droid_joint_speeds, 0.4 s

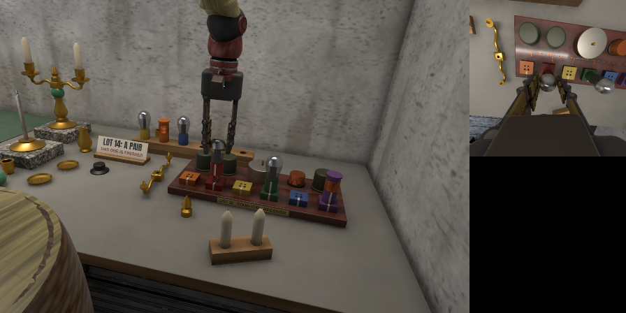R joints 18 21 33 85 1 41 -27, 593 -185 144, 0 1 -100, 14 -99 -1, 39. Torso joints 274. Camera -91 -339 423, 90 15 -40, 19 -98 8

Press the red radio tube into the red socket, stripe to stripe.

[0.00, 0.07, 0.03, -0.02, 0.02, -0.08, -0.01, 0.78, 0.000]
